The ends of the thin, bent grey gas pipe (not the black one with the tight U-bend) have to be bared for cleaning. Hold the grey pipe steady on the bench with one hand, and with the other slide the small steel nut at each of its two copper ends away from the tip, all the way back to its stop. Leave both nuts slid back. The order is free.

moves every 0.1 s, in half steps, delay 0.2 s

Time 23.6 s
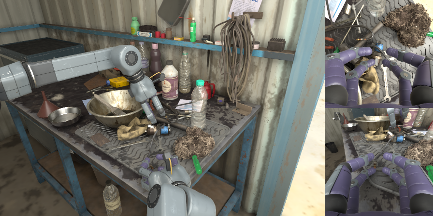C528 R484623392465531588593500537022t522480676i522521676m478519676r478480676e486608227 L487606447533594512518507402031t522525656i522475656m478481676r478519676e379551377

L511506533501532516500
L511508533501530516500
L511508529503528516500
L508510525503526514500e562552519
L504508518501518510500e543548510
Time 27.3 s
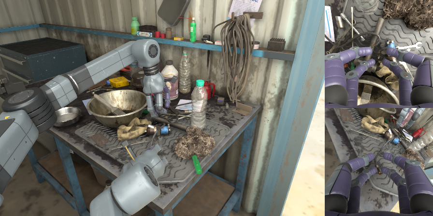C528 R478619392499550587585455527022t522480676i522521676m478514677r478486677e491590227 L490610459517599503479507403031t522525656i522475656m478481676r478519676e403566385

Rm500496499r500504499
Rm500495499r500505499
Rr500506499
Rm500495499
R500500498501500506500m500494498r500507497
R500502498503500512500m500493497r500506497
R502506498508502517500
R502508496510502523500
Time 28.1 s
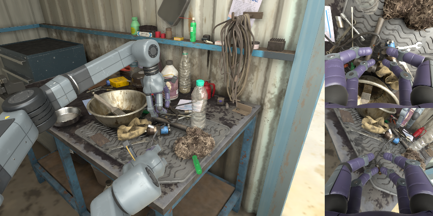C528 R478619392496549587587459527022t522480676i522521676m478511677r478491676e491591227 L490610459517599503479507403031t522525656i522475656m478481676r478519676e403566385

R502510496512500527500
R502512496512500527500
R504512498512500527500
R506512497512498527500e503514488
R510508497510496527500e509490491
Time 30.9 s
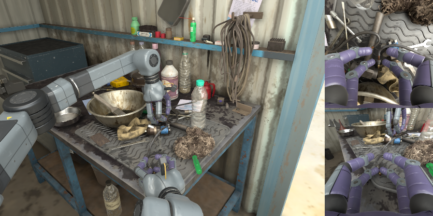C528 R482623392472524593596502529022t522480676i522521676m478510676r478491676e490604222 L490619460517599502472507404031t522525656i522475656m478481676r478519676e402567386

L500498500
hold
Lm500503501r500497501
hold
Lm500503501r500497501
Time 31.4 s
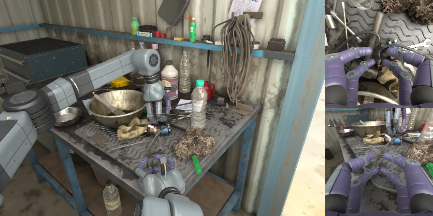C528 R482623392472524593596502529022t522480676i522521676m478510676r478491676e490604222 L490619460517599502472507404031t522525656i522475656m478481676r478519676e402567385

Lm500505500r500495500
Lm500505499r500495499
hold
Lm500506498r500495498
Lm500507497r500492497
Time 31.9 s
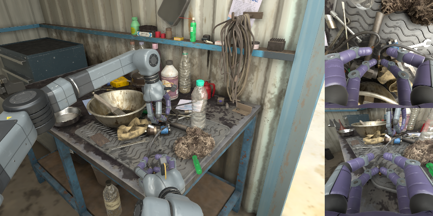C528 R482623392472524593596502529022t522480676i522521676m478510676r478491676e490604222 L490619460517599502472507404031t522525656i522475656m478486677r478514677e402567385

Lm500508497
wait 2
L500496498503498508500
R500502500500498500500 L498492496506494518500
R506502499 L492494497506490522500
R512502499500496500500 L486496499504486522500
R518502498500496500500 L482496500502480518500
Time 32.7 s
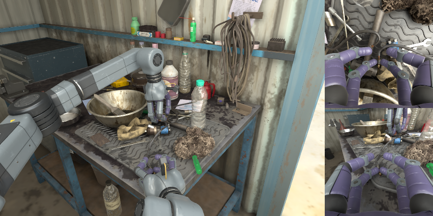C528 R483623392471524593596502530022t522480676i522521676m478510676r478491676e490605222 L489618459507600506475507403031t522525656i522475656m478486676r478514677e407572386

R524502500500496500500 L482496498501478512500
R526500500500496500500m500500499r500501500 L482496498503482508500
R520500500r500501500 L484498497500486504500
R514502501 L490498499500490502500
R508502501500500498500m500499500 L494500499500494502500
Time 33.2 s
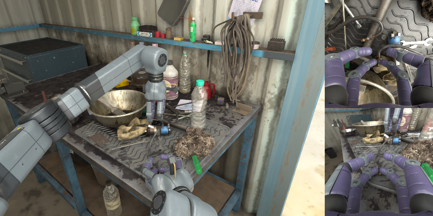C528 R488623391467524591594502533022t522480676i522521676m478510676r478488677e487608225 L483617460496600507492506401031t522525656i522475656m478486677r478514677e409576386

Rm500498500
R502500500500500500500m500497500
hold
hold
L506500499
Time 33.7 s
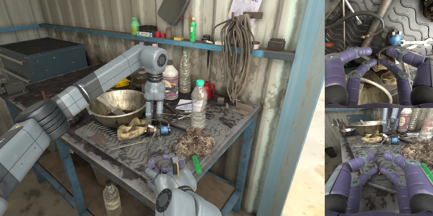C528 R489623392467525591594502534022t522480676i522521676m478510676r478487677e487608225 L483617459495600507494506400031t522525656i522475656m478486677r478514677e409575386

L512502499
L514504497
L512502499
L506500499
hold
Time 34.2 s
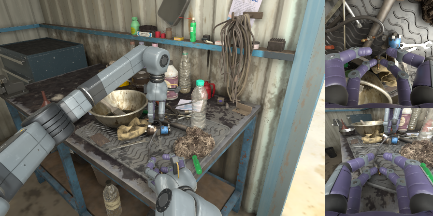C528 R489623391467525591594502534022t522480676i522521676m478510676r478487677e487608225 L485618459495600507494506400031t522525656i522475656m478486676r478514677e413579386

hold
L500502498
L500506498
hold
hold
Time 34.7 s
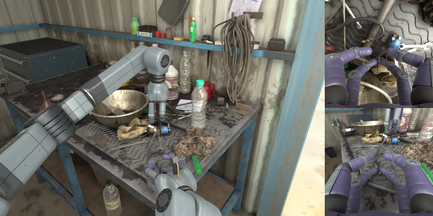C528 R489623391467525591594502534022t522480676i522521676m478510676r478487677e487608225 L485619459495600507494507400031t522525656i522475656m478486677r478513676e412579386

hold
Lm500497500r500503500
hold
Lm500497499
Lm500497499r500504500
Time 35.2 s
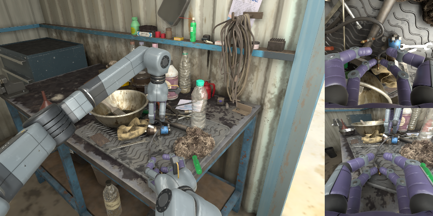C528 R489623391467525591594502534022t522480676i522521676m478510676r478487677e487608225 L485619459495600507494506400031t522525656i522475656m478484677r478514676e412579386

Lm500498500r500502500
L500500500r500502500
hold
Lr500501500
hold
Lr500501500
Rm500500499
Rm500499499r500502499
Rm500500499 Lm500502499r500496500
Rm500498499
Rr500501500 Lr500496500
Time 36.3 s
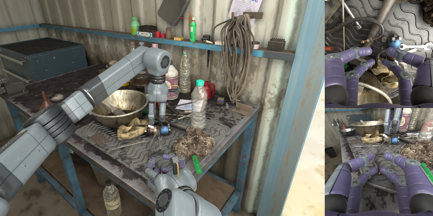C528 R489623392467524591594502534022t522480676i522521676m478511676r478488677e487608225 L485619459495600507494506400031t522525656i522475656m478481676r478519676e412579386

R502500500m500496499 Lm500501500r500495499
hold
hold
Lr500499500
hold
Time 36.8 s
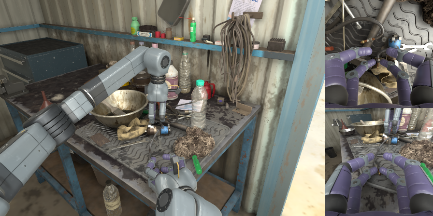C528 R489623392467524591594502534022t522480676i522521676m478510676r478487677e487608225 L485619459495600507494506400031t522525656i522475656m478483676r478512676e412579386

hold
hold
L504500500
L506500499
hold
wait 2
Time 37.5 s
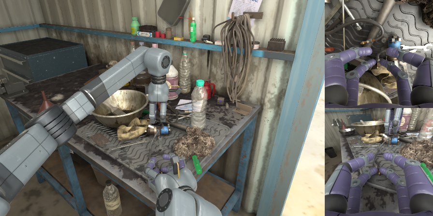C528 R489623392467524591594502534022t522480676i522521676m478509676r478487677e487608225 L486619459495600507494506400031t522525656i522475656m478483676r478512676e414580386

hold
Lm500496500r500503500
Lr500504500
Lm500496500
Lm500497500r500504500
Lr500502500
hold
Lm500499500
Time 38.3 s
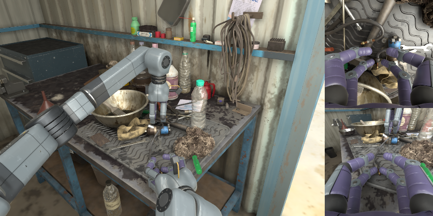C528 R489623392467524591594502534022t522480676i522521676m478509676r478487677e487608225 L486619459495600507494506400031t522525656i522475656m478477676r478517676e413580386

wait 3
Rm500503500r500497500
hold
Rm500503500
Rm500503499r500497499
Rm500503500r500496500
Rm500503499r500496500
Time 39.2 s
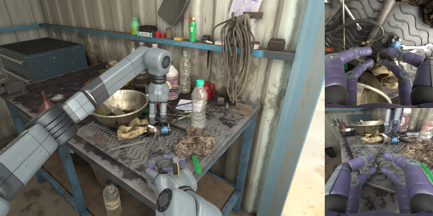C528 R489623392467525591594502534022t522480676i522521676m478513676r478484677e487608225 L486619459495600507494506400031t522525656i522475656m478477676r478517676e413580386

Rm500504500r500497500
Rm500504500r500498499
Rm500505501
Rm500505501
Rr500499500
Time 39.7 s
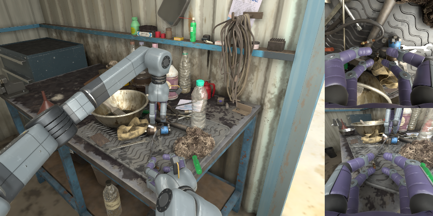C528 R489623392467525591594502534022t522480676i522521676m478518675r478480676e487608225 L486619459495600507494506400031t522525656i522475656m478477676r478517676e413580386

Rm500502500
hold
hold
R498500498
R492498499500506500500e511488491 L502500500
R486496499500510500500e520476482 L502500502
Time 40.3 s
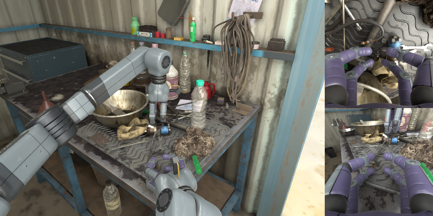C528 R489623392467525591594502534022t522480676i522521676m478521676r478479676e487608225 L486619459495600507494506400031t522525656i522475656m478477676r478517676e413580386

R484492497500512498500e522470482 Le502498502
R486490497500512500500e523462484 L500500502
R490486499500512500500e519460490 L500498502
R496484500500512500500e513468493 L502500502
R498482500502510500500e506490495
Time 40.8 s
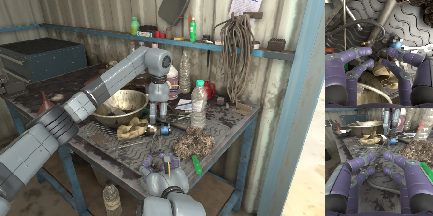C528 R486621392476525594597502524022t522480676i522521676m478521676r478479676e491601222 L487619460495600507494506400031t522525656i522475656m478477676r478517676e414580386

R496482500502510500500e500510498
R496490500e498512498
Re498506500
hold
hold
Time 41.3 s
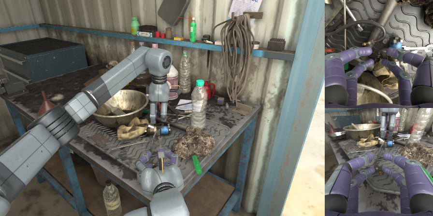C528 R485618392484525596599501517022t522480676i522521676m478521676r478479676e493598220 L487619460495600507494506400031t522525656i522475656m478477676r478517676e415580386

Rm500497501r500503501
R500498498
Rm500497501r500503501
Rm500497501r500504500
Rm500496500r500505500
Rm500495499r500505499
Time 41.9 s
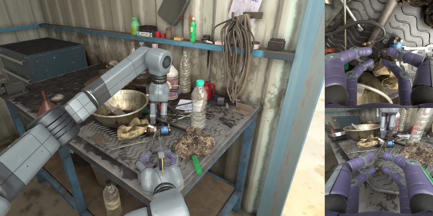C528 R485618392484524596599501517022t522480676i522521676m478519677r478482677e493599220 L487619460495600507494506400031t522525656i522475656m478477676r478517676e415580386

Rm500494499r500505499
Rm500495499r500505499
Rm500496499
Rm500497499
Rm500495499r500503499
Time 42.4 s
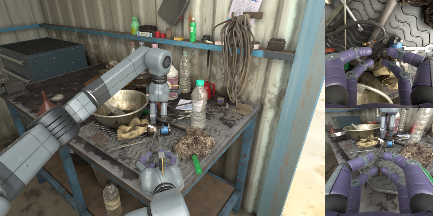C528 R485618392484524596599501517022t522480676i522521676m478512676r478489676e493599220 L487619460495600507494506400031t522525656i522475656m478477676r478517676e415580386

Rr500504499
Rm500495499r500506498
Rm500494498r500507498
Rm500493497r500507497
hold
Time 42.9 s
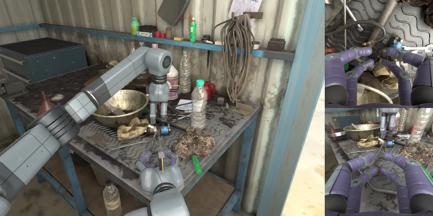C528 R485618392484524596599501517022t522480676i522521676m478511677r478489676e493599220 L487619460495600507494506400031t522525656i522475656m478477676r478517676e415580386

hold
hold
Rm500501500r500498501
Rm500503501
hold
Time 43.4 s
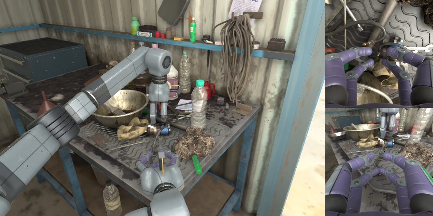C528 R485618392484524596599501517022t522480676i522521676m478507675r478493675e493599220 L487619460495600507494506400031t522525656i522475656m478477676r478517676e415580386

hold
hold
R500502500 L502496498500504498500
R502506500500500502500 L506494497500506496500
R502508500 L506494495499508494500
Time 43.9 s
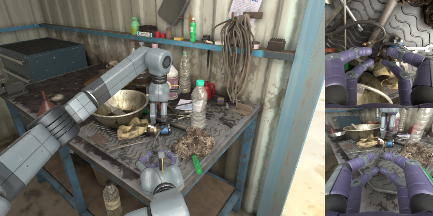C528 R485618392484524596599501517022t522480676i522521676m478510676r478491676e493599220 L487619460496600507493506400031t522525656i522475656m478477676r478517676e415580386

R504508500 L506496495499508494500
R502508498500498500500 L504496498500508496500
R502508498 L506496497500506496500
R502508500m500499500 L504498498500504498500
R500510500
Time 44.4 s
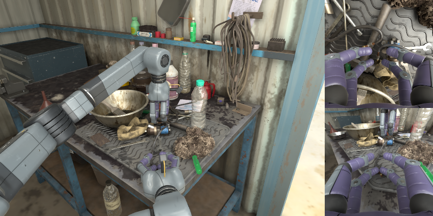C528 R486620392483524595598502517022t522480676i522521676m478510676r478491676e493597220 L489618459501600506486506401031t522525656i522475656m478477676r478517676e413579386

R500508498
R502508498
hold
Rm500498499r500499500
Rm500497498
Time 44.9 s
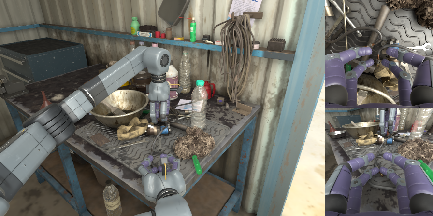C528 R486622392483524595598502517022t522480676i522521676m478511677r478491676e493597221 L489618459501600506485506401031t522525656i522475656m478477676r478517676e412579386

hold
Rm500496498r500499501 Lm500503501r500497500
hold
Lm500504500r500497500
Lm500505499
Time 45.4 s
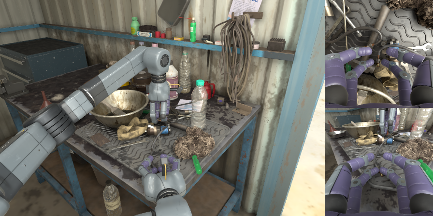C528 R486622392483524595598502518022t522480676i522521676m478510676r478490676e493597221 L489618459501600506485506401031t522525656i522475656m478478677r478515676e412579386

Lm500505499
hold
hold
hold
hold
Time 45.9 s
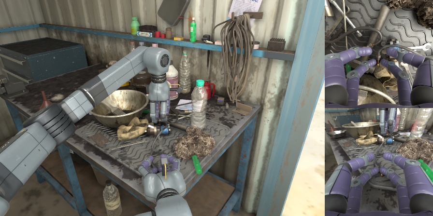C528 R486622392483524595598502518022t522480676i522521676m478510676r478490676e493597220 L489618459501600506485506401031t522525656i522475656m478484676r478514676e412579386

hold
Lm500496500r500503500
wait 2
Lm500496500r500503499
Lm500495500r500503499
Lm500495500r500504500
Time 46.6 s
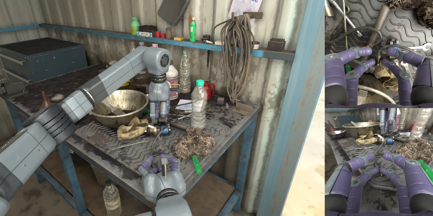C528 R486622392483524595598502518022t522480676i522521676m478510676r478490676e493597221 L489618459501600506485506401031t522525656i522475656m478481676r478516676e412579386

Lr500505501
Lm500498500r500506501
hold
hold
L500480500
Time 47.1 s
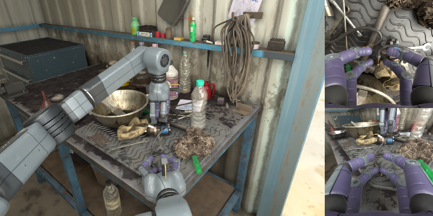C528 R486622392483524595598502518022t522480676i522521676m478510676r478490676e493597221 L489618459501600506485506401031t522525656i522475656m478475676r478524676e412579386

L500464498500498498500r500501500
L497462492504488496500
L495468488507478493500
Rm500499500r500501500 L496476482507476491500e435428496
L498486478505474490500
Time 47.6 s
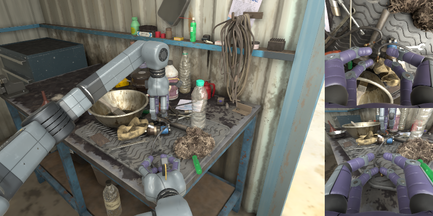C528 R486622392482524595598502518022t522480676i522521676m478510676r478490676e493597221 L489611458502600508492509401031t522525656i522475656m478475676r478525676e412577386

L496492476505472488500
Rm500497500 L496496472507470487500
Rm500496499r500500499 L493498470507468487500
L493498468507466487500
L493498468507466487500
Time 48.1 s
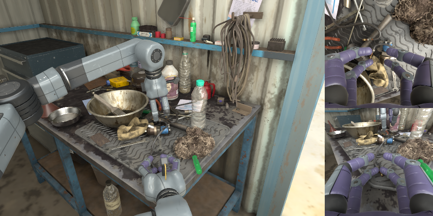C528 R486622392483524595598502518022t522480676i522521676m478510677r478490676e493597221 L488608451509598519523516404031t522525656i522475656m478475676r478525676e393557383

L493498468507468487500
L493500468509468487500
L495500468509468487500
L495502470507468487500
L495504470507468489500
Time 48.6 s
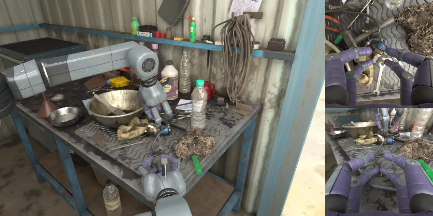C528 R486622392483524595598502518022t522480676i522521676m478510676r478490675e493597221 L486608443513594531555519418031t522525656i522475656m478475676r478525676e382548378

Rm500500499r500501501 L497506470509466489500
Rr500503500 L495508470509466489500
Rm500501499 L495508470507468489500
Rr500503500 L495508470507468487500e491490491
Rm500498499 L495510470509466487500e493490493
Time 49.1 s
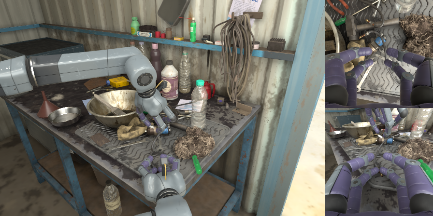C528 R486622392483524595598502518022t522480676i522521676m478511676r478491676e493597221 L485610435511590542579517442031t522525656i522475656m478475676r478525676e377542374

Rm500496499 L497510470509466489500
L498518474507474491500
L498534480504486496500
L497542488500494498500
L500538500
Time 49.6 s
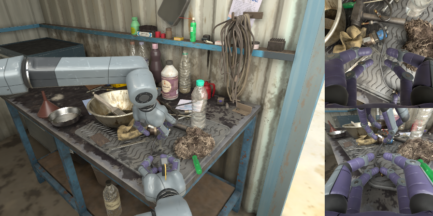C528 R486622392483524595598502518022t522480676i522521676m478511676r478491677e493597221 L484615428508586551593512465031t522525656i522475656m478475676r478525676e377540372

L501526506
L502512502
hold
hold
hold
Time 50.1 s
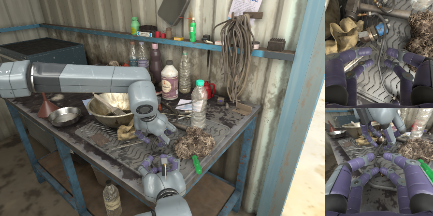C528 R486622392483524595598502518022t522480676i522521676m478511676r478491677e493597221 L484621428508586551593512466031t522525656i522475656m478475676r478525676e378541373

Lm500503501r500497501
hold
Lm500503501r500497501
Lm500503501r500496501
Lm500504501r500496500
Lm500504500r500495500
Lm500505499r500494499
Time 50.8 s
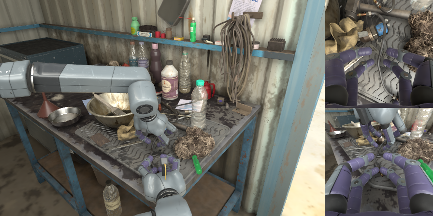C528 R486622392483524595598502518022t522480676i522521676m478511676r478491677e493597221 L484621428508586551593512466031t522525656i522475656m478479677r478521678e378541373

Lm500506499r500494499
Lm500506499r500494499
Lm500505499r500496499
hold
Lm500503499
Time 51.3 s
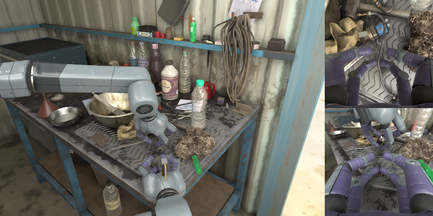C528 R486622392483524595598502518022t522480676i522521676m478511676r478491677e493597221 L484621428508586551593512466031t522525656i522475656m478486676r478513676e378541373

Lm500504499
R500500502 L498498500500498504500m500505499
R498500504 L496496502503496508500m500506499
R495498507 L495496507503496506500m500505498r500497499
R493498511 L491496509500496504500r500495498
R491500515 L487496513500496504500m500502498r500493497
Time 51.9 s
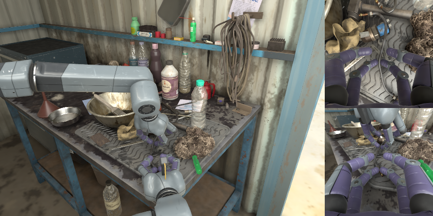C528 R486622392482524595598502518022t522480676i522521676m478511676r478491677e493597221 L483621429503586552593516468031t522525656i522475656m478490676r478514677e379541374

R492500519 L489498517500496504500m500500499r500492497
R492500521e490490521 L494500519500498504500m500499499
R496500518 L494500521498500504500
R495500516 L496500518
R497500514 L497498514
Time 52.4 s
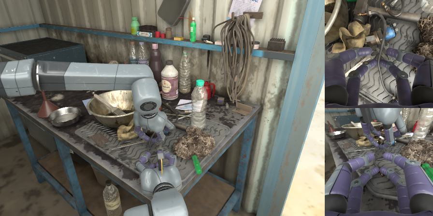C528 R483622397482524595598502518022t522480676i522521676m478511676r478491677e491595226 L480620434499586551593519470031t522525656i522475656m478487676r478511676e381541374

R499500510m500499500r500499499 L499498510
R501500506m500498500r500497500 L499500508
Rm500497499
Rm500496499r500498500
Rm500496498r500501499
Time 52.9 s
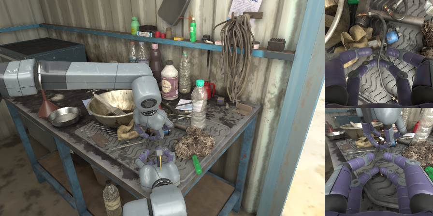C528 R483622400483524595598502517022t522480676i522521676m478510676r478489676e489593229 L480621437499586551593519470031t522525656i522475656m478486675r478510676e381541375

R500500500
hold
Rm500498499r500502500
Rm500499499r500504500
Rm500500499 L498500500500500498500
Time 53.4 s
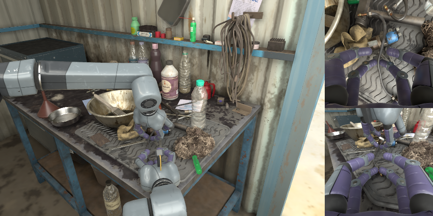C528 R483622400483524595598502517022t522480676i522521676m478509676r478489676e489593229 L480621437499586551593519470031t522525656i522475656m478486675r478510676e381541375

R500498498 L498500500500502496500
Rr500504499 L498500500499502494500
R502498500m500498500 L498500500
L500500500498500498500
hold
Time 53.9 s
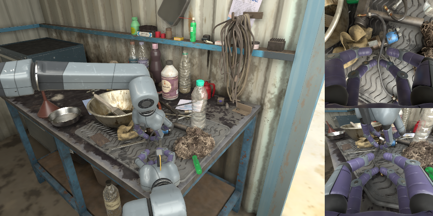C528 R483622400483524595598502517022t522480676i522521676m478510676r478491676e489594229 L480621437502586551594516469031t522525656i522475656m478486675r478510676e379541374

R500500500 L500500500500500500500
hold
Lm500496500r500503500
hold
Lm500497499r500503499
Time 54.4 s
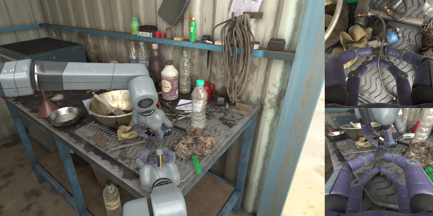C528 R483622400483524595598502517022t522480676i522521676m478510676r478492676e489593229 L480621437502586550594515469031t522525656i522475656m478486676r478510675e379541374

Lm500497499r500503499
Lm500496500r500503499
Lm500494501r500504500
Lm500494501r500505501
Lr500506501
